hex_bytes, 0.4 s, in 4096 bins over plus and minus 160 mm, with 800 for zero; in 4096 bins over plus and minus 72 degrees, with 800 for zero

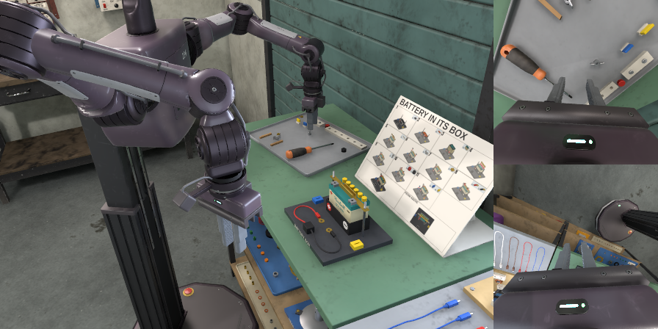R -66 520 578, 0 100 1, -75 -1 66, 21. L 192 734 1452, 0 100 0, 44 1 90, 41. Base. Camera 814, -4 52 85, 100 8 0

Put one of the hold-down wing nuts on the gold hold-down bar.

7F68047FD800800800CFC932A3C8D67F77FC683A05800800800
